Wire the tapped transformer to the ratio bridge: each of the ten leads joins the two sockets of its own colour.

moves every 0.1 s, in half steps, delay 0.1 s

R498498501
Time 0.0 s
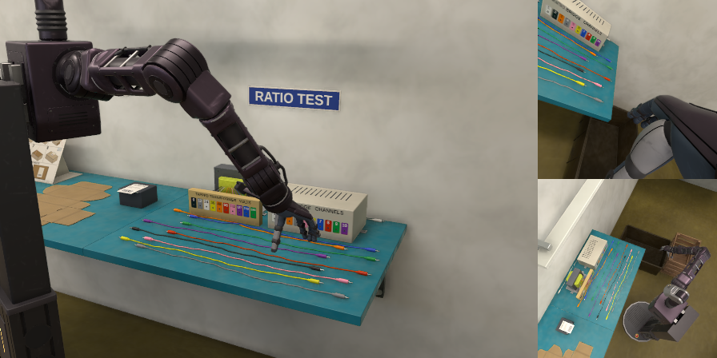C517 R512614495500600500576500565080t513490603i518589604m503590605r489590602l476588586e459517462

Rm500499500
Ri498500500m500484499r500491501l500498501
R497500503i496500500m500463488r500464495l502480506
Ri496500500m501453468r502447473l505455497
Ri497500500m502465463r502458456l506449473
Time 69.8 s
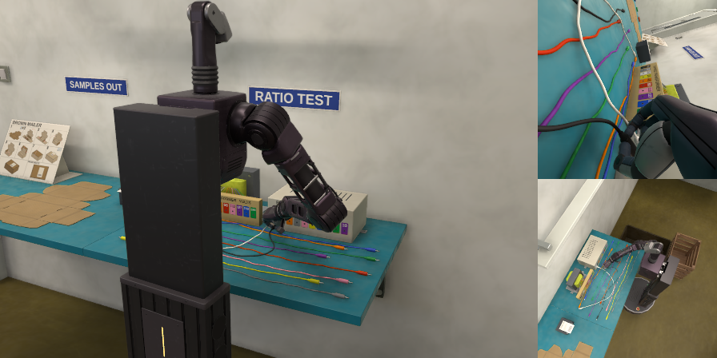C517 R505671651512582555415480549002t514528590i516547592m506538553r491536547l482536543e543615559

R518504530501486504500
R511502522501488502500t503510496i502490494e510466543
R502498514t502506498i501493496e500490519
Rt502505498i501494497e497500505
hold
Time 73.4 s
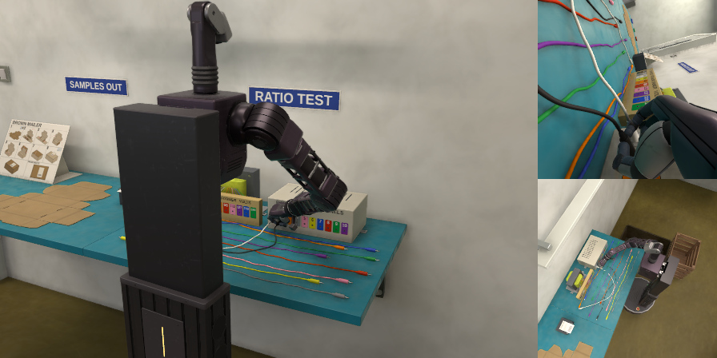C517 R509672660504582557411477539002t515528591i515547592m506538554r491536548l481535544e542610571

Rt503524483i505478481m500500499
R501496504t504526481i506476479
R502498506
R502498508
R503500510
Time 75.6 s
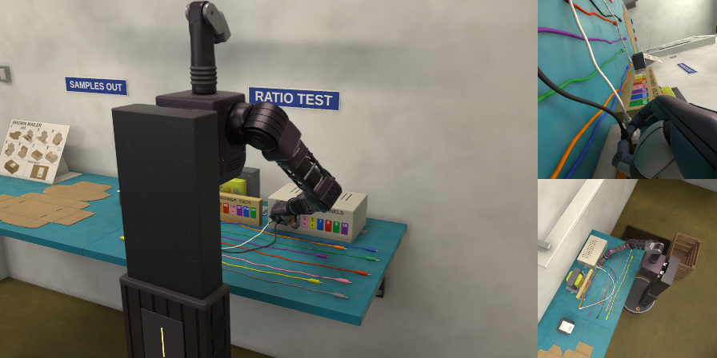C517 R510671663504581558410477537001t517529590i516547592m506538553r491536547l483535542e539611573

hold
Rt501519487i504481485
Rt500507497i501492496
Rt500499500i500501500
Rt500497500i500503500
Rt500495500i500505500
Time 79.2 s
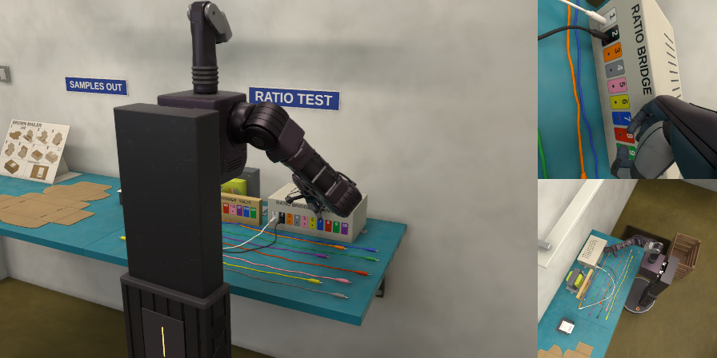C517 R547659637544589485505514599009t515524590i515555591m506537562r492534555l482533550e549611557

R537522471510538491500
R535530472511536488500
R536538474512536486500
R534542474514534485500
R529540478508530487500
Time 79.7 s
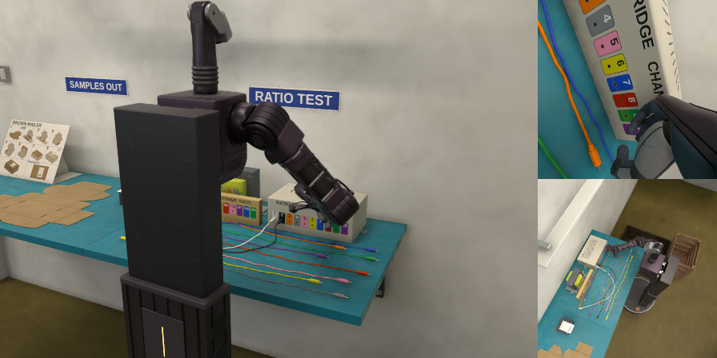C517 R557666630546586479536504593009t515524590i515555591m506537562r492534555l482533550e545616552

R522534482501524489500
R514522491496516495500
hold
hold
hold
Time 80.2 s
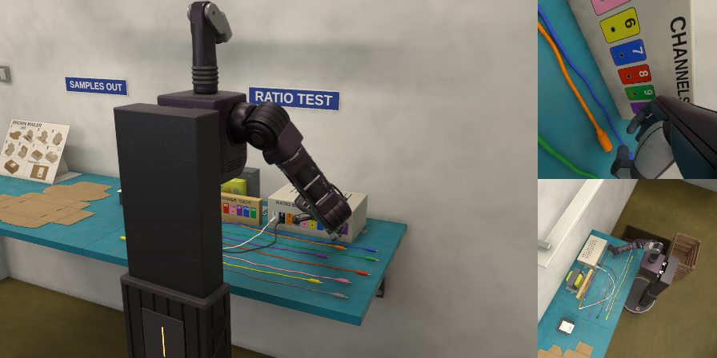C517 R561672627547584473549500587009t515524590i515555591m506537562r492534555l482533550e542618553

R497514499
R497530497
R495540497
R495538497499500498500
R496532495499504498500
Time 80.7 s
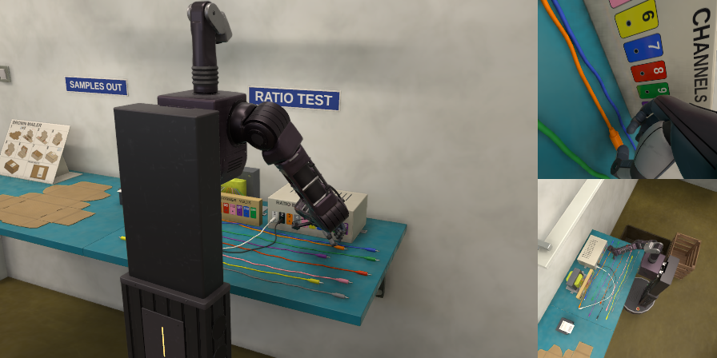C517 R561679626547584473549500587009t515524590i515555591m506537562r492534555l482533550e539619554

R494524494500506500500
R494514494
hold
R497504497500500500500t500500501i500499501
Rt500502500i500498500
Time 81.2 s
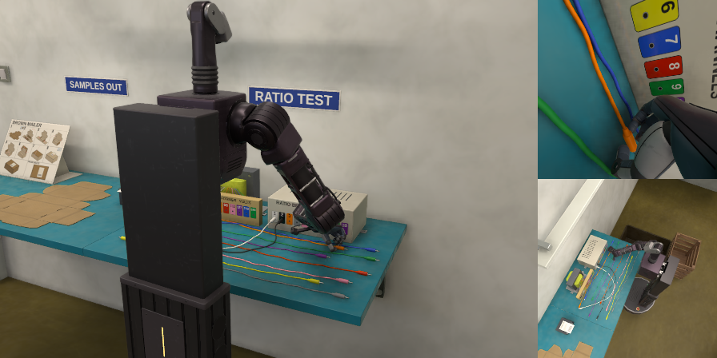C517 R560681625547584472552500586009t514524590i514556591m506537562r492534555l482533550e538620555

Rt501505499i501495499m500500498r500500498l500500498
Rt501509497i501491497m500500497l501500498
Rt501510495i502489495r500500498l501500498
R497502499t501508496i502491496m500500497r500500498l501501498
R497500499t501507497r500500498
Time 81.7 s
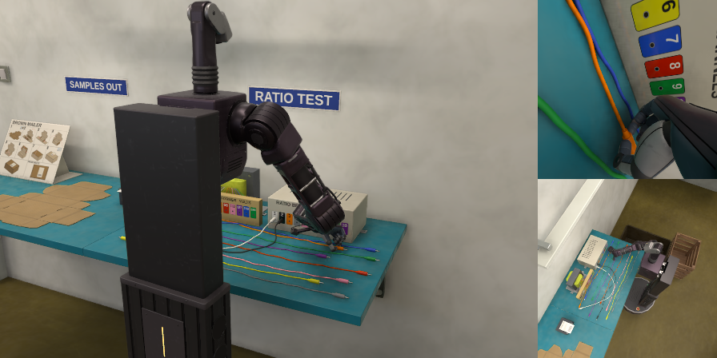C517 R560682625547584472552500586001t515530588i515551590m506537559r492534553l483533548e538620555

R497498499m500500497r500500498l500500498
R496496499t501507497i501491497r500500498l500500498
R496488499498498501500t501508497i501490496m500500497r500500498
R492478502498494501500t500505499i500493498r500500498l500500498
R489468504494484502500t500502499i501496499m500500498r500500498
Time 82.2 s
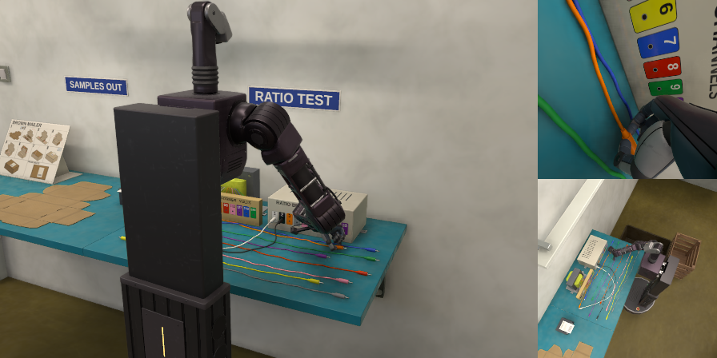C517 R560680625547584472550501586001t515531589i515551591m506537555r492534550l482533545e538620554

R482464508489474506500m500501498r500501498l500501498
R474466511485468507500
R466472513485464505500t500505498i500495498
R458480514487462504500
R454486515489460504500r499501499l500501499
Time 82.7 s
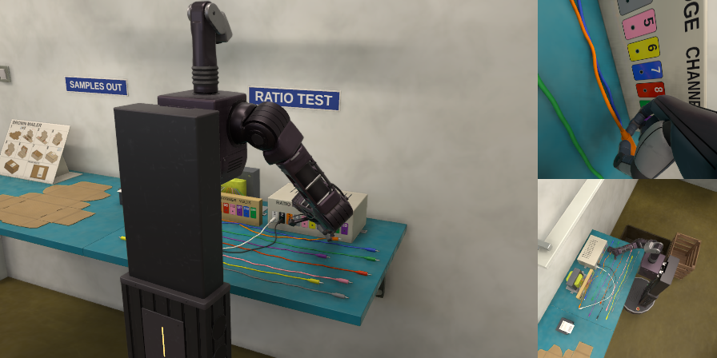C517 R553673628550583476526512596001t515530590i515550591m506538553r492535548l482534543e543617553

R451492516490460501500
R449494517492460501500
R446496515494460502500
R448496515496460501500
R448496515500460500500e511490501
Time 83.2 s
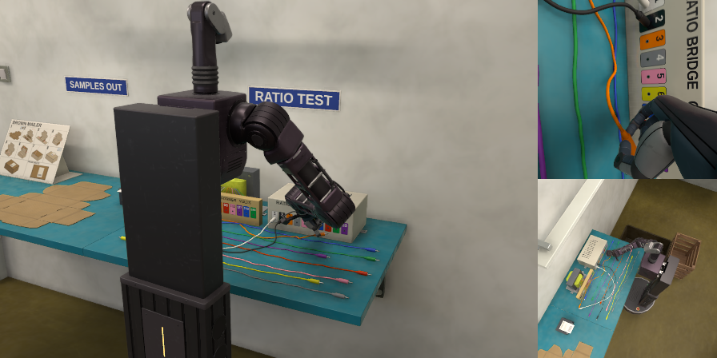C517 R542671632556582489493518598001t514530590i515550591m506538553r491536547l482535542e545616554

R448496515504460501500
R449494512507460502500
R449496512509460503500
R452496514512460505500
R454496513513462506500
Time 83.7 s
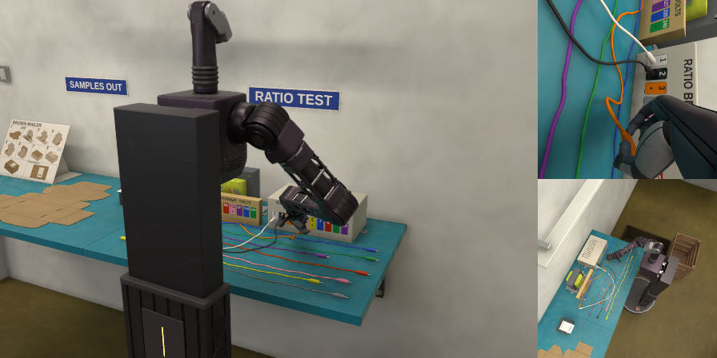C517 R530670636554583512460512591001t514530590i515550591m506538553r491536547l482535542e547614553

R456496514513462508500
R459496515514462510500
R464498518516462512500
R467500521517464513500
R472502524516464516500
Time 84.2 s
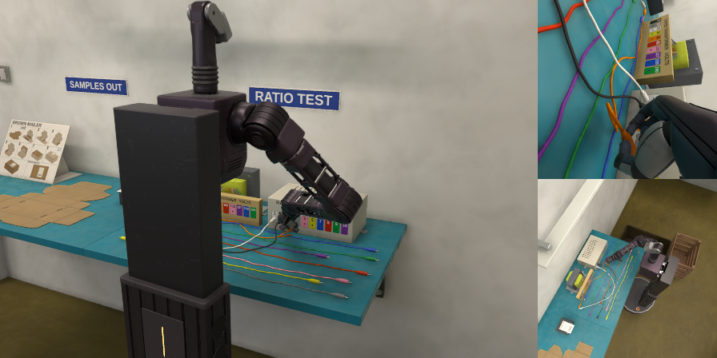C517 R520670641539584538434497575001t514530590i515550591m506538553r491536547l482535542e549612552

R477502526516466516500
R480504530514466517500t501505498i501494497
R481506533512464517500i501495497
R485504538509464516500
R491504539508468510500t501506498i501494497
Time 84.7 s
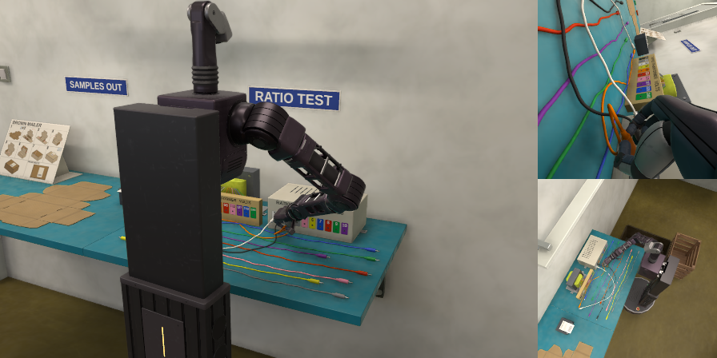C517 R514671649514582555416480551001t515530590i515550591m506538553r491536547l482535542e553603564

R495502531504476505500t501508497i501492496
Rt501505499i501495498r500501500
hold
hold
Ri501495497
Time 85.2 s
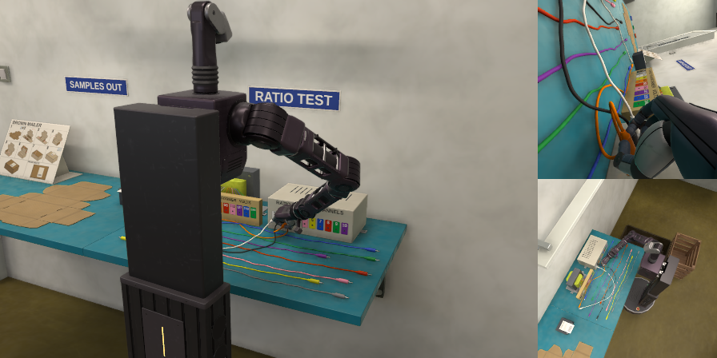C517 R514671653506582557412477542001t515530590i515550591m506538553r491536547l482535542e553597572

hold
hold
R501500504500498500500
R505500509
R506502513
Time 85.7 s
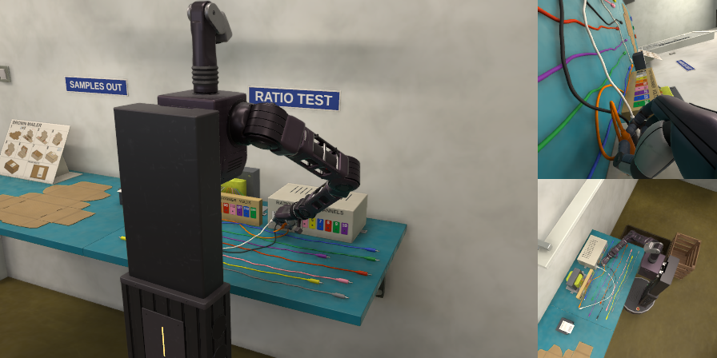C517 R515671653506582557412477541001t515530591i515550591m506538553r491536547l482535542e552597574

R505502515
R502502512
R503498510
R502498508
R502500508499500498500
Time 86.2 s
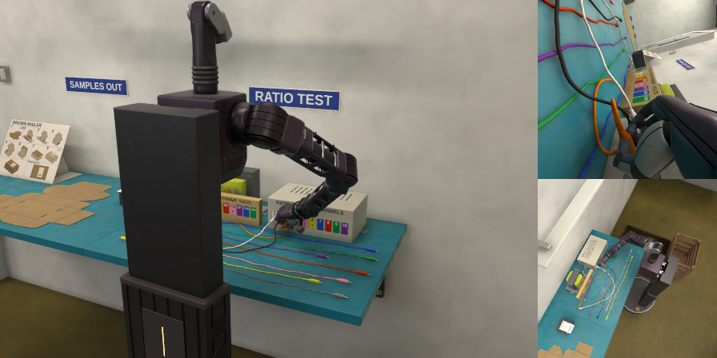C517 R516672656505582557412477541001t515530591i515550591m506538553r491536547l482535542e551596577

R499500504
hold
hold
R499498503t500506497i501494497l500500501
R501498502t500510494i502490495m500500501r500500501
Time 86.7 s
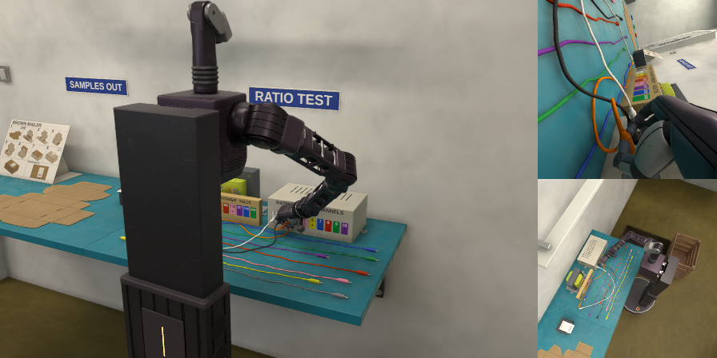C517 R516672657506582557412478541001t516530590i515550591m506538553r491536547l481535542e550595577

R501498504t500512493i502489494
R502500506t501514492i503486492
R502500508t501517490i503484490r500500499
R503500510t502519488i504482488m500500499
R503500510t503521485i505480486
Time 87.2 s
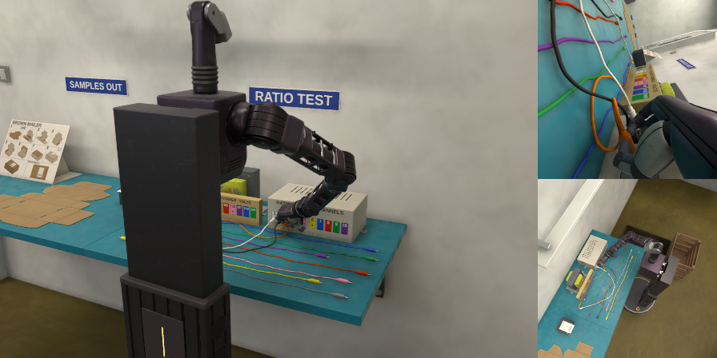C517 R517672658506582557412478541001t516531590i516550591m506538553r491536547l481535543e550595578

R504500511t503523483i505478483
R506502513t503524481i505478482
R507502515t502524482
R509502516i505478483
R512504517
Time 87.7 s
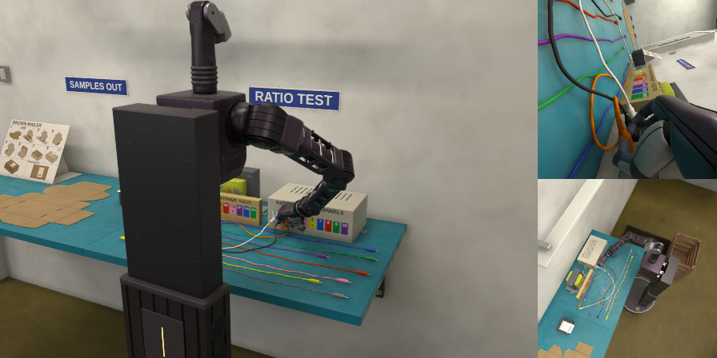C517 R517671659505582557411477540001t517531590i516550591m506538553r491536547l481535543e549595580

R512506519
R511506520
R509506520
R509506522
hold
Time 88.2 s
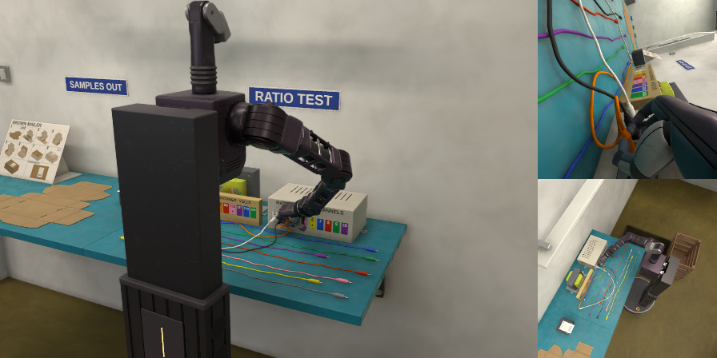C517 R517671660505581558411477540001t517531590i516550591m506538553r491536547l482535543e548595581

R512504523
hold
R512506519
R510506518
R509504514
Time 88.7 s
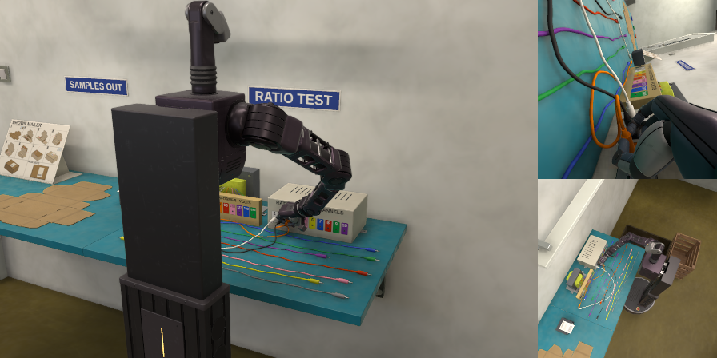C517 R517671660505581559411477539000t517531590i516550591m506538553r492536547l482535543e547595581

hold
R507504515
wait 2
Rt500513492i502487493
Rt501500500i500499500
Rt500498500i500502500
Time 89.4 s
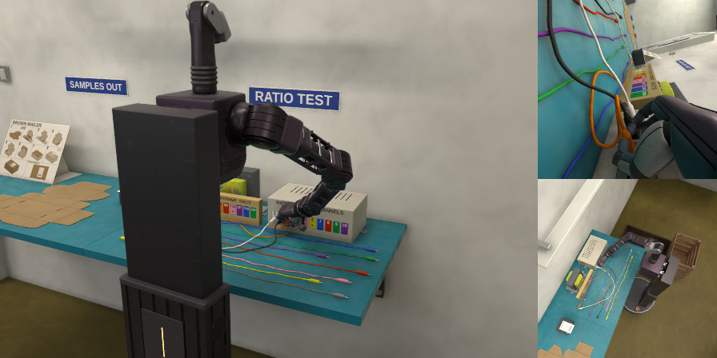C517 R517671660506581559411477540001t517531590i516550591m506538553r492536547l482535543e548595581

Rt499496500i499504500
Rt499496500i499505500
hold
hold
hold
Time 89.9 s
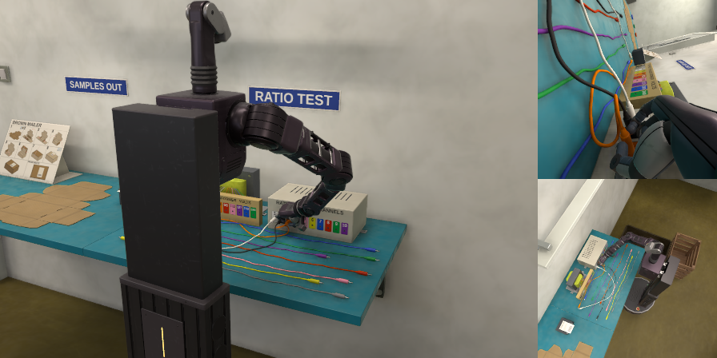C517 R518671660507580559411478540008t517526590i515555591m506538553r492536547l482535542e548595580

R504498507
R499482498r501500500l499500501
R499462484492504502500
R503444463490510503500i500499500l499500501
R508444441487518504500t500499500
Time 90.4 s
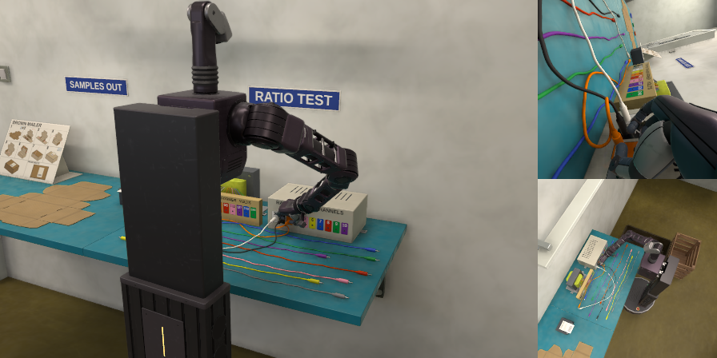C517 R518666657508582556413478544009t517525590i515555591m506538553r493536547l481535543e554592576

R515452422485528505500t499499500m500499504r500498502l500500501
R518466408485536505500t498499500i500500501m500500505r499498505l501498503
R523478402488540502500m500500505r499499504l501497504
R527486401491540499500m499500505r499499503l501498504
R527494401493540498500r500500502l500500503
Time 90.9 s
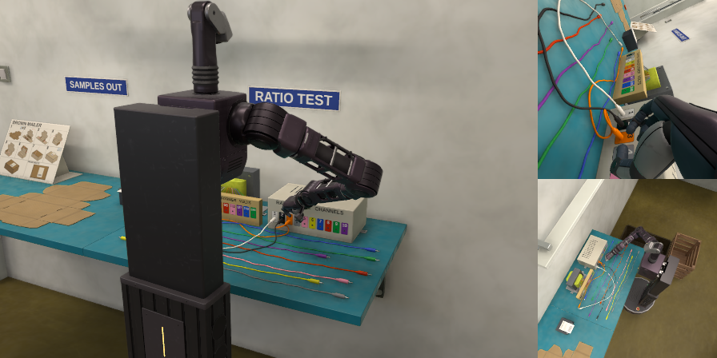C517 R524658636520588543429482568009t515524590i515555592m505537559r492534551l482533547e563597548

R527498401495542497500m500499504l500500502
R525500402494542496500r500500502e490516398
R525500403494542496500l500500501e489504409
R524500404494542496500r500500502e490496417
R524500404495542497500e489490420
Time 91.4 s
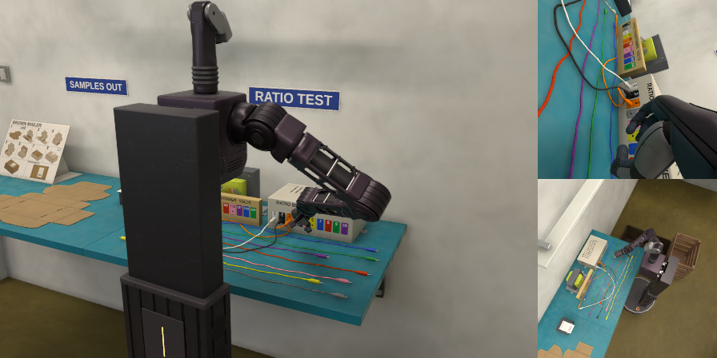C517 R530657614533589531454487588009t515524590i515555592m505536562r492534554l482533549e561601528

R524500404495542497500e491486427
R525500403495542497500r500500501e493480433
R525502403495542497500e495474441
R527500403493542498500
R528500405493542498500
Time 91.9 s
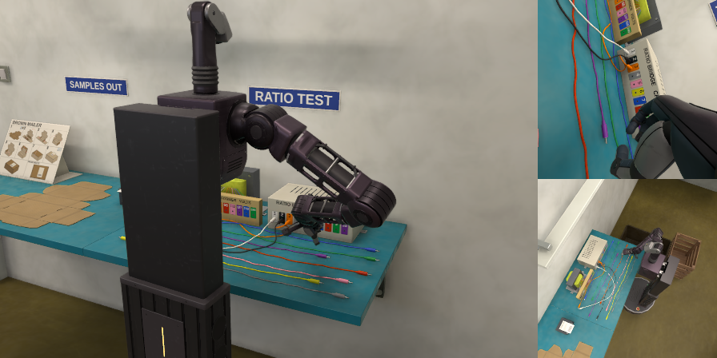C517 R538657587543589512490492599009t515524590i515555592m505536562r492534556l482533550e559595508

R528502405493542498500
R525504403493542498500
R526512405493542498500
R527526407492540494500
R525544414491538492500
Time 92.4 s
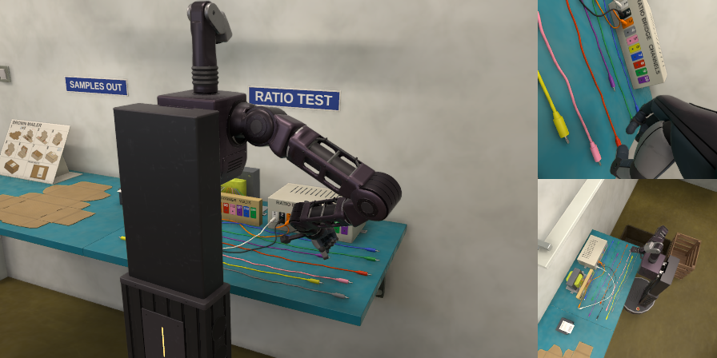C517 R545660563545589491525497597009t515524590i515555592m505536562r492534556l482533550e559588499

R520556426490534489500
R514558441490528489500e463536476
R509548457492520490500e460534475
R507530475494512494500e470522480
R503514489e484510490
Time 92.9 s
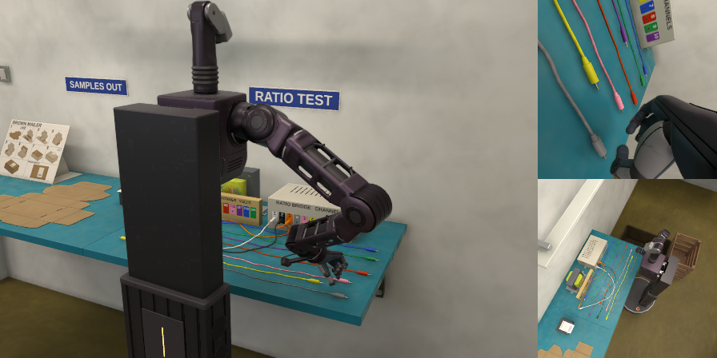C517 R549671549549584476544500590009t515524590i515555592m505536562r492534556l482533550e551594494

hold
hold
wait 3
R499500504
hold
hold
